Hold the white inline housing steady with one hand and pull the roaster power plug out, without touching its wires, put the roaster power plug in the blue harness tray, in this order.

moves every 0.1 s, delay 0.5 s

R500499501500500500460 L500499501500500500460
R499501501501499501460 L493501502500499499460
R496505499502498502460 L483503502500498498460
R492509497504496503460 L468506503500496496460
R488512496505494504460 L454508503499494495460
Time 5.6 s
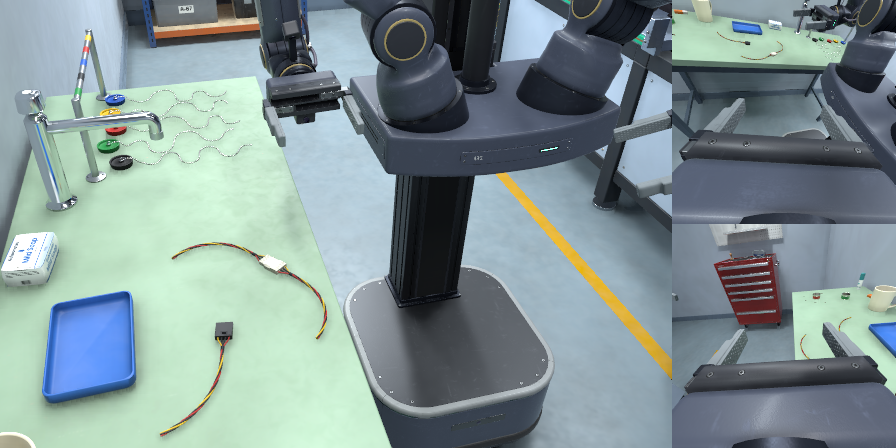C536 R496608457529517406404501471110e473521500 L601609439409540512507486599110e661528484

R486513496506493505460 L447509503499493494460
R486514495507492505471 L446510504500492494460
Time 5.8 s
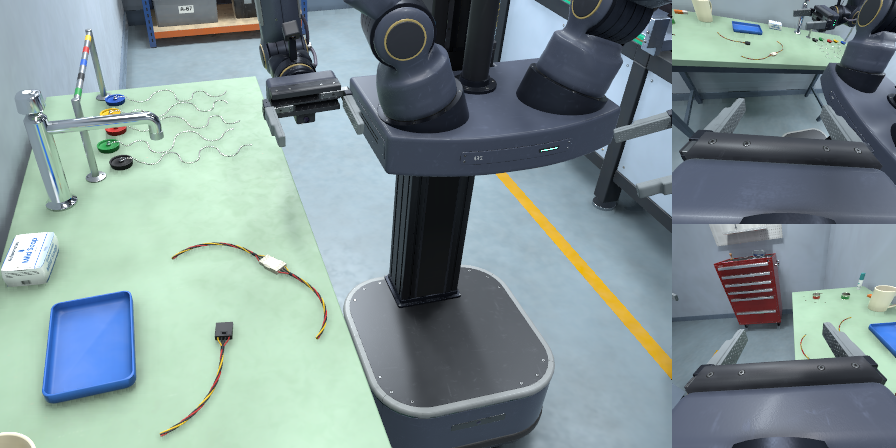C536 R495608457529518406404501471110e473521500 L601609439409540512507486599109e661528484

R486514495507492505500 L446510504500492493460
R485514496507493505500 L447510504499492493463
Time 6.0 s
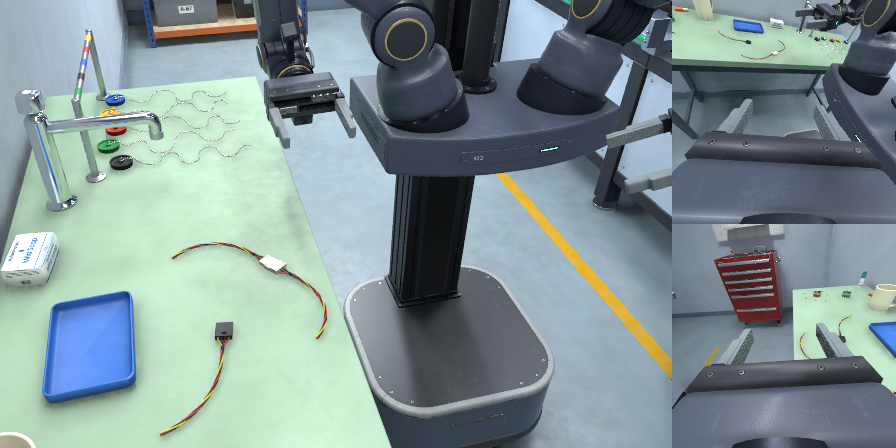C536 R494610456530520407405500469084e474521500 L597610439410542510505486599081e660528484

R485514496507493505500 L446510504499492493500
R486513496506493505500 L447510504500492494500
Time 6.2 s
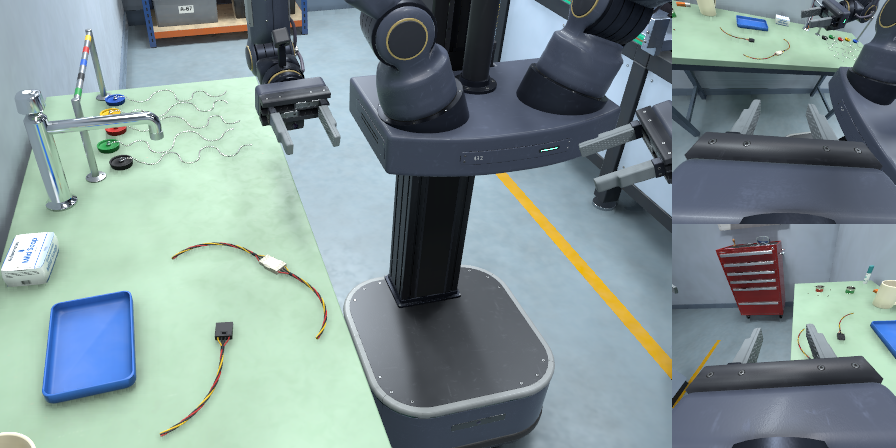C536 R492612455533524409406499466063e474521499 L589612439411544507501486599066e657526484

R486514496506493505500 L447511504500492494500
R486514497507493505500 L447511504499492494500
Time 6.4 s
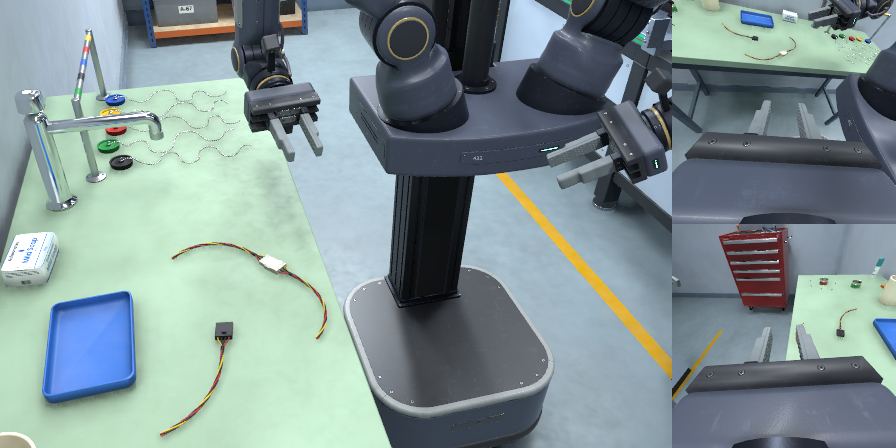C536 R489615454537529412408498460034e475520498 L578614440412548502495486599037e652525482

R488512497506494505500 L454510503499493494500
R491509498505495504500 L464507503499495496500
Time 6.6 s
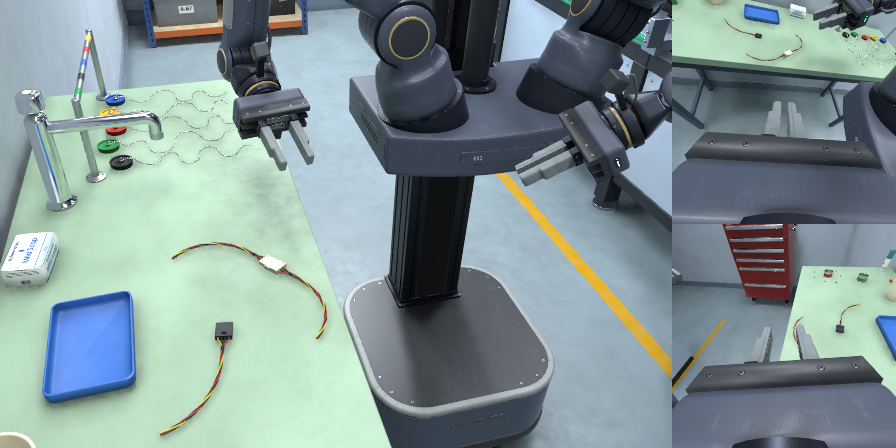C536 R485619453542536417411497454034e475521497 L564617441416554496488487598001e647525480

R493507499504496503500 L472505502499496497500
R493507499503496503500 L474506503500496497500e477506493
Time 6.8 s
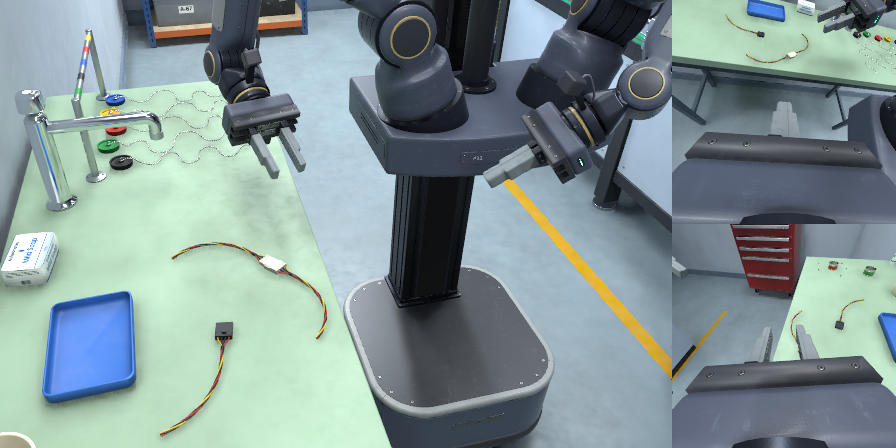C536 R482622452545541421414496449034e474521496 L552619442418557492482487598000e641525478

R492510498504495503500 L467509503500495496500
R489513497505494504500 L457511503500494495500
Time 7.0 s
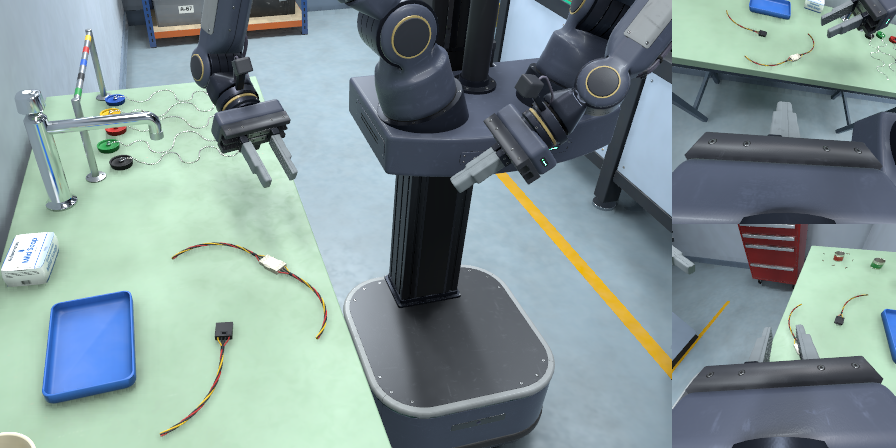C536 R480624451547545424416496446034e473522494 L544621442421560488477489597000e636527474

R488516497506493505500 L450511502499493494500
R489516496507493505500 L450514501499492494500
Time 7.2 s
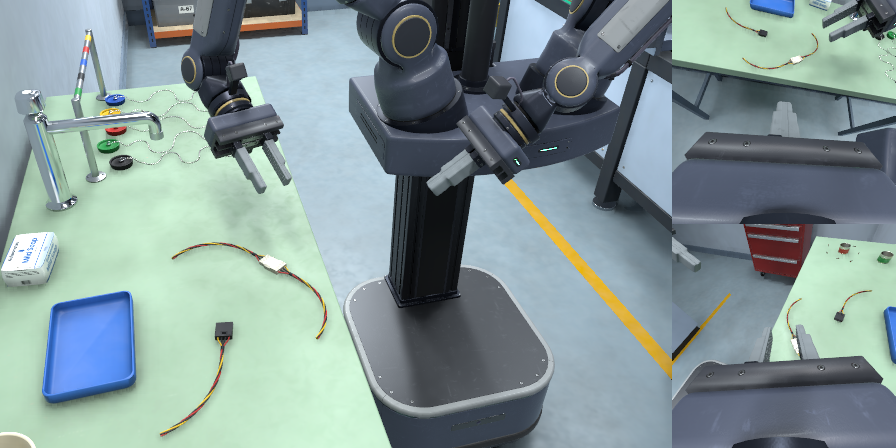C536 R478627450549549428419496442034e473523493 L535623443424563485473490596000e632530471

R491517497507493505500 L450516502499492494500
R492518497506493505500 L450518502499492494500
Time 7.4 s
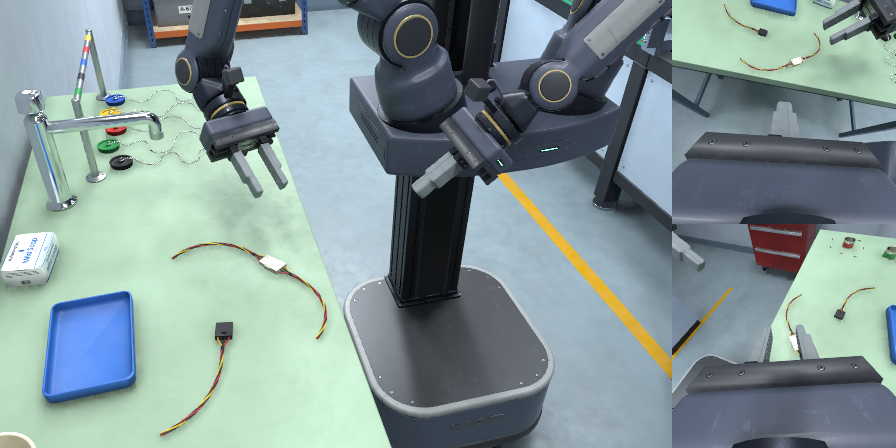C536 R476629450550553431421495439034e473523493 L529625443426565483470490595000e628533469

R494520497507493505500 L451522501499492494500
R497521497507493505500 L454527500499492494500
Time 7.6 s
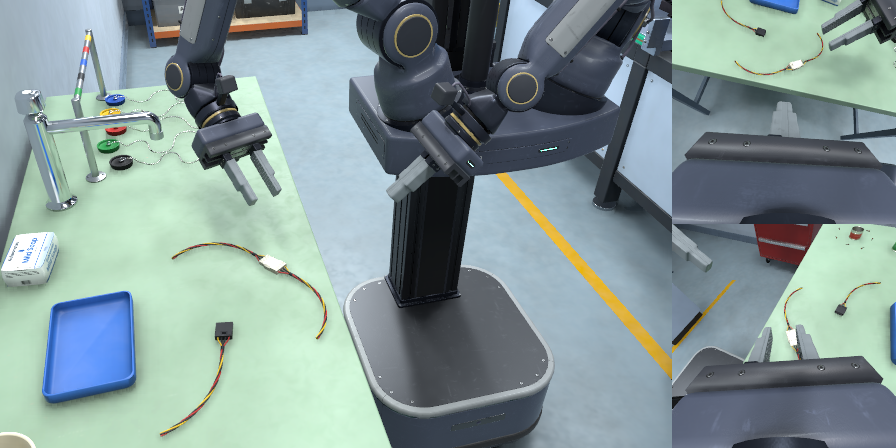C536 R473632449551557436424496435034e471525491 L519628444430568480465492593000e612529473

R500517498506494504500 L465527499500493495500
R501511499504496503500 L480521498500495497500
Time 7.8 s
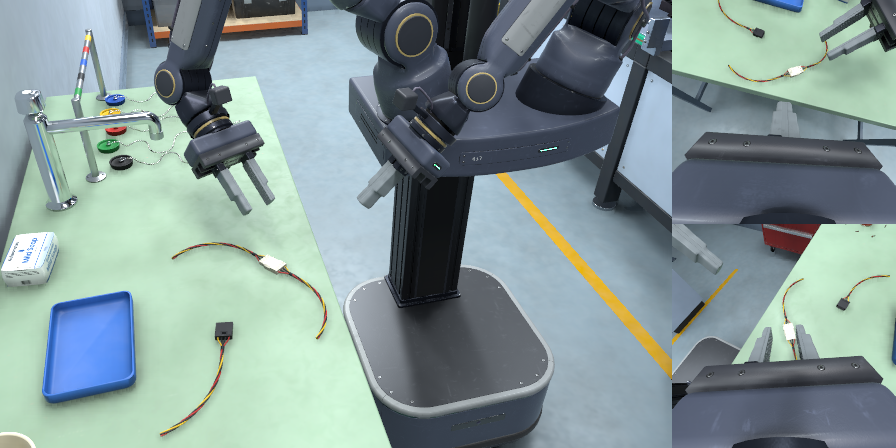C536 R471636448553562442428497431034e470526489 L508632445434571476460494592000e596529478

R502505500502498502500 L492512498499497499500
R502502501 L498505499
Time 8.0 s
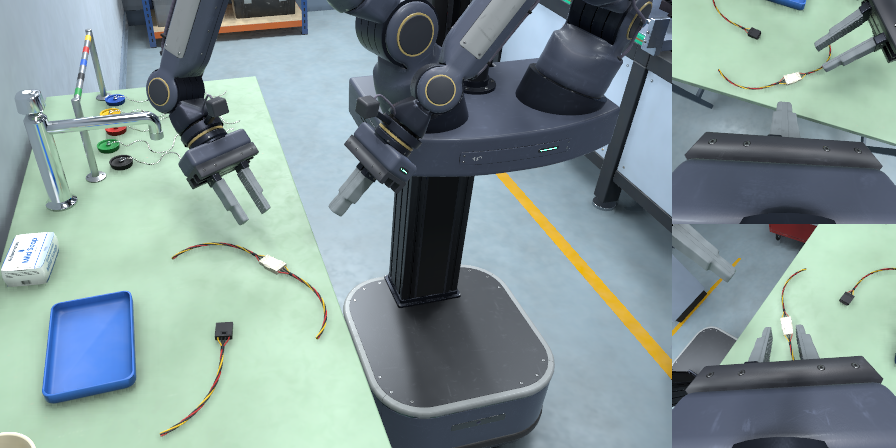C536 R470639448553565446431497428034e469529487 L500635445438573473456496590000e584533483

hold
hold
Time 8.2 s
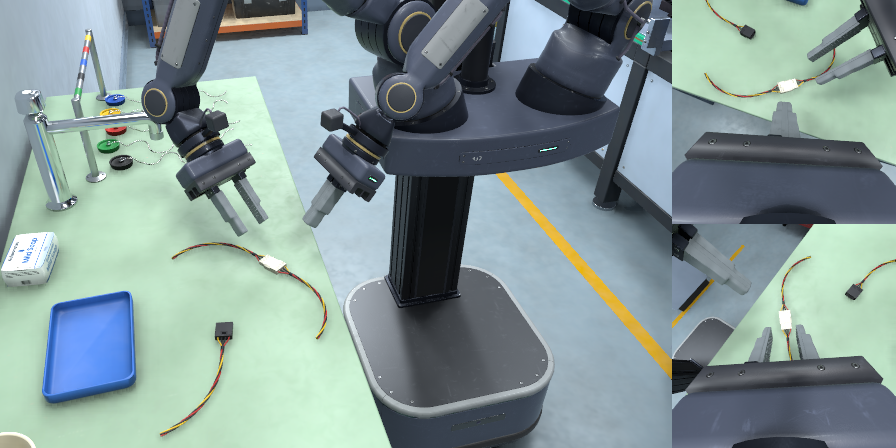C536 R469644446554571454435499424034e468531484 L488642445444577469451499587000e573539486

L501499501
hold
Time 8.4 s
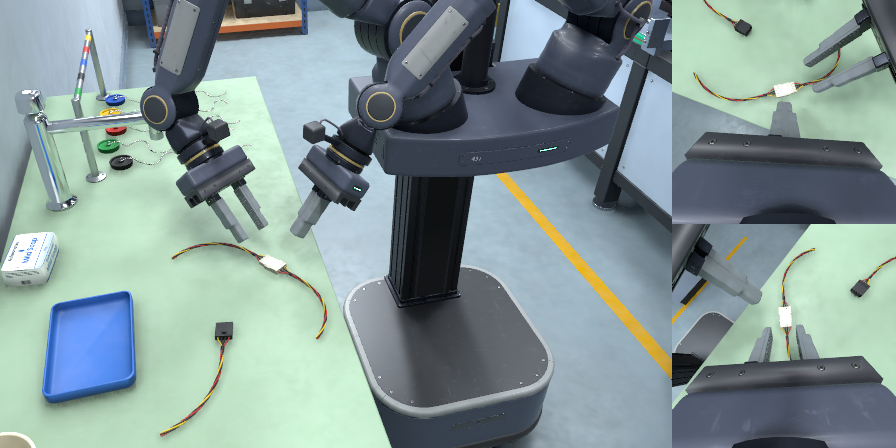C536 R469646446554573457437500422034e468532482 L485646445446578468448500585000e568545486

hold
R501498502 L501498502
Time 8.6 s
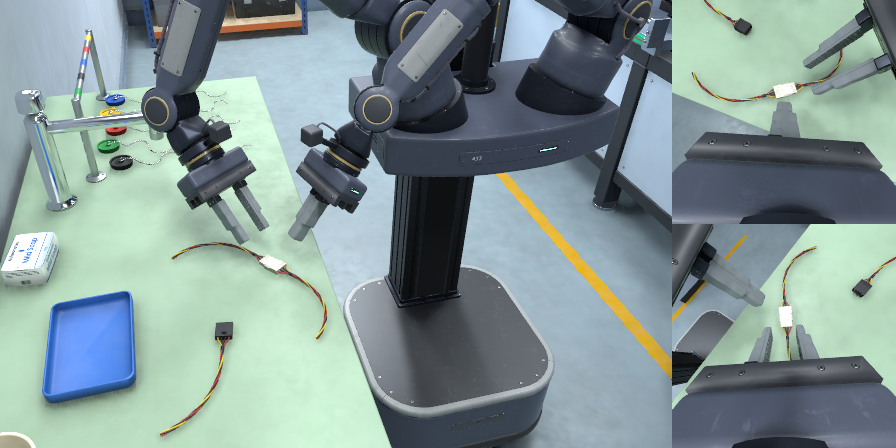C536 R469647446554573457438500422034e468532482 L484647444447578467447500585000e566546488

hold
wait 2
R502500499 L496501496
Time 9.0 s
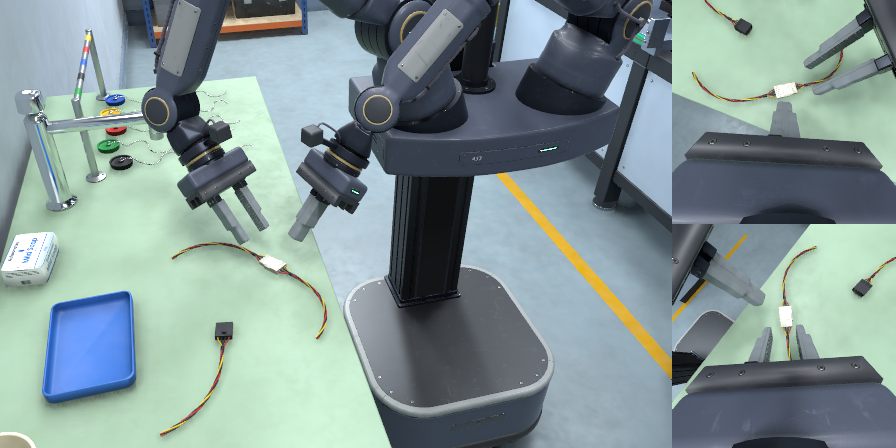C536 R469647446554573457438500422034e468532482 L484647444446578467447500585000e566546488

R503501498 L490502490
R505504495500499501500 L485505484
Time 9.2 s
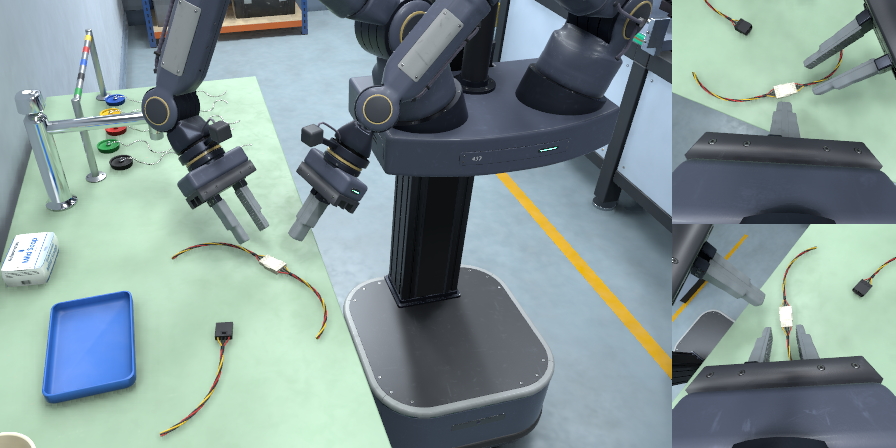C536 R469647446554573457438500422034e468532482 L484647444446578467447500585000e566546488

R506506494 L483507482
R507507494 L487510487
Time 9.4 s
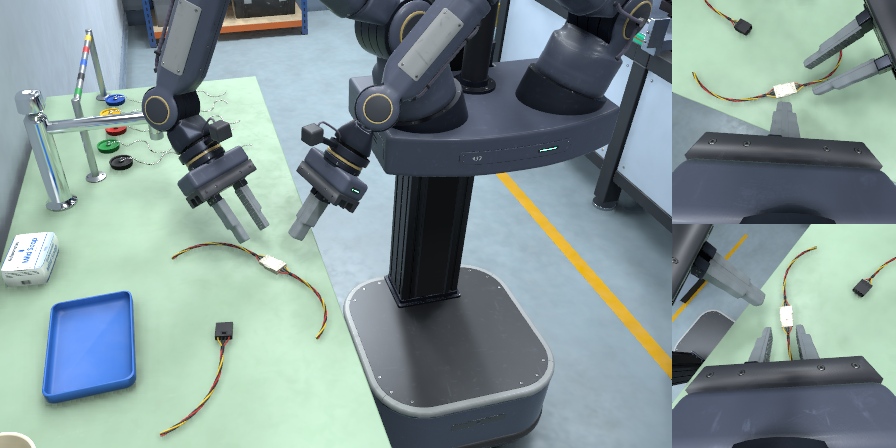C536 R469647447554573457438500422034e468532482 L485646445446578467447500585000e566545488

R507507495 L493511494
R507508496 L498511500
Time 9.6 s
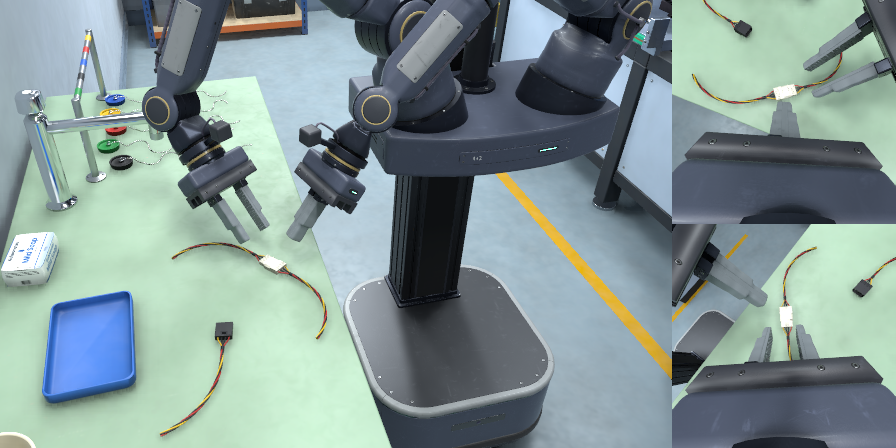C536 R469647446554573457438500422034e468532482 L483647443446578467447500585000e566546487

R506508497 L501511501500500500500
R505508498 L502511502
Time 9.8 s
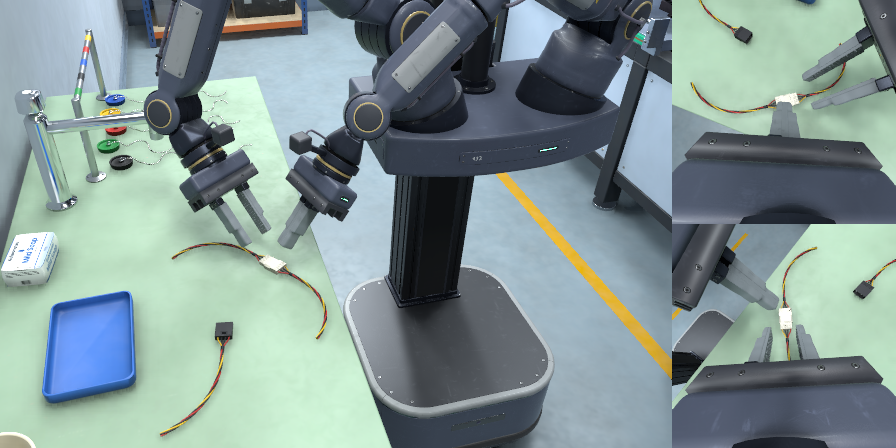C536 R470648445553573458438500422034e468532481 L480648441447578467447500585000e567551483

R504507498 L503513503
R502505498 L503517503
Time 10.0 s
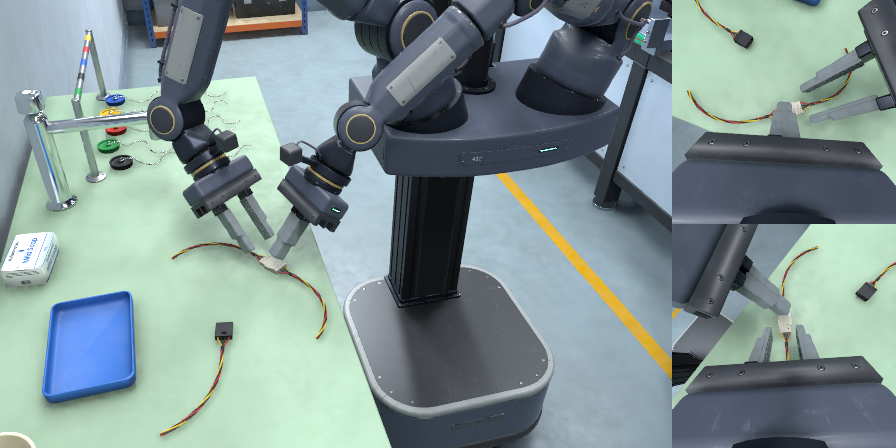C536 R471650443553573458438500421034e468533480 L477651437447578467447500585000e567556480

R501503499 L504520503
hold
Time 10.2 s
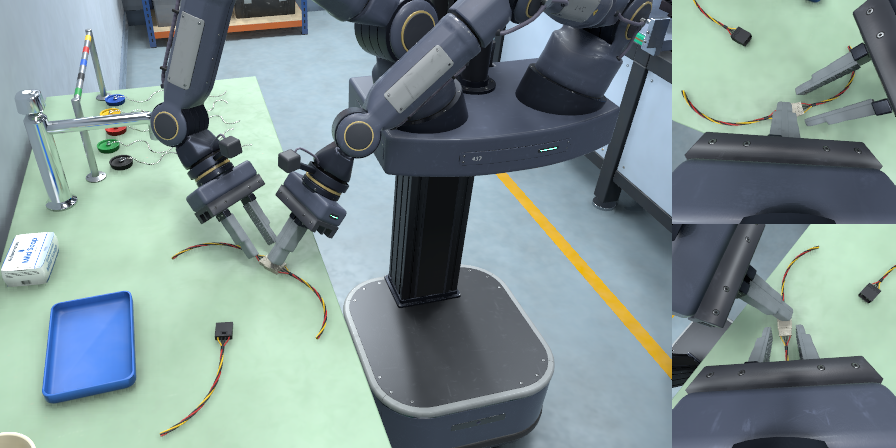C536 R472651443553573458438500421034e467535479 L477653437447578467447500585000e566559479

hold
hold
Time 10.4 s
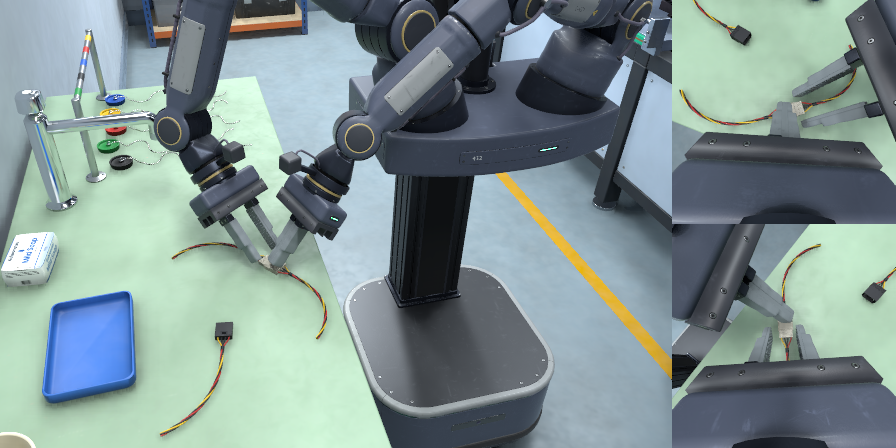C536 R474653442553573458438500421034e466536479 L477653437446577467447500585000e566560479

hold
hold
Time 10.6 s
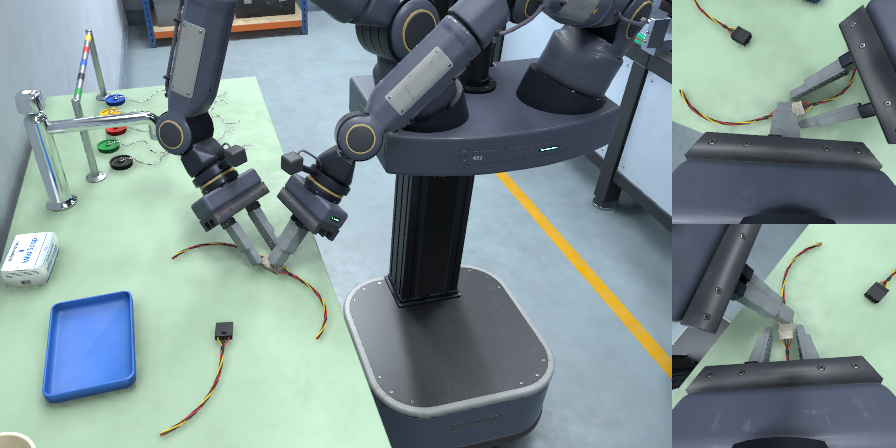C536 R474654442553573458438500421034e466537478 L477653437445576466447500585000e565559480

hold
R500500499
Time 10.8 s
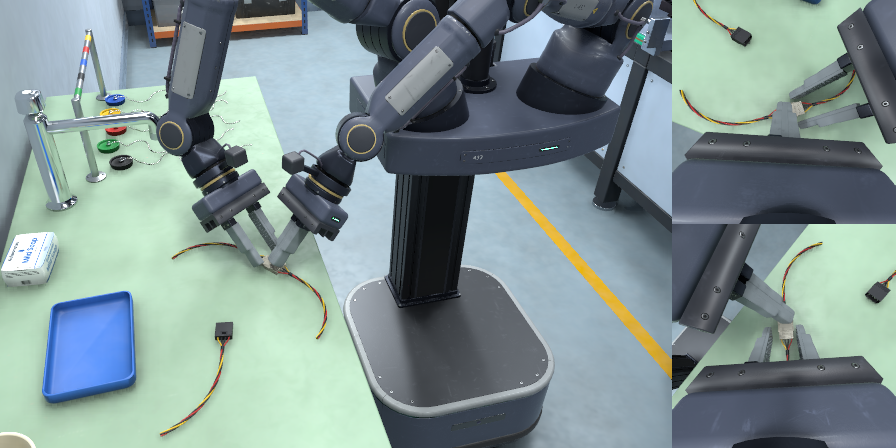C536 R474655442553573458438500421034e465537478 L477653437445576466447500585000e565559480

R499500499
hold
R500499500
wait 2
R500499500500499500466
